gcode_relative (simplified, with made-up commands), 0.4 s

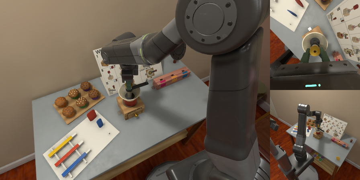R 551 144 229, 0 0 -100, 92 -39 0, 35. Base. Camera 116 281 764, 58 -22 -79, -38 -93 -1

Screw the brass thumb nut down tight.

G91 G1 X0.4 Y0.0 Z-0.1 A0.0 B-0.5 C-25.2 S46.2
